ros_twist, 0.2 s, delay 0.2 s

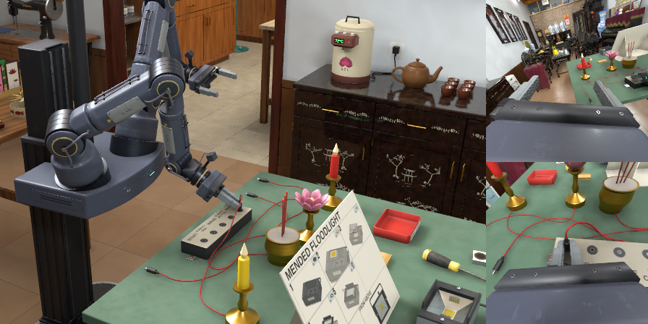R 494 24 840, 85 8 -51, 9 -100 0, 11. L 264 434 1074, 98 -17 -7, -19 -93 -33, 110. Base. Camera 1153 -1553 1722, -35 85 -40, 92 39 2

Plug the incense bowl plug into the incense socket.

right_twist: {linear: {x: 0.000, y: 0.000, z: 0.000}, angular: {x: 0.01, y: -0.01, z: -0.01}}
right_gripper: {position: 0.028}
left_twist: {linear: {x: 0.000, y: 0.000, z: 0.000}, angular: {x: 0.00, y: 0.00, z: 0.00}}
left_gripper: {position: 0.110}
cmd_vel: {linear: {x: 0.000, y: 0.000}, angular: {z: 0.00}}
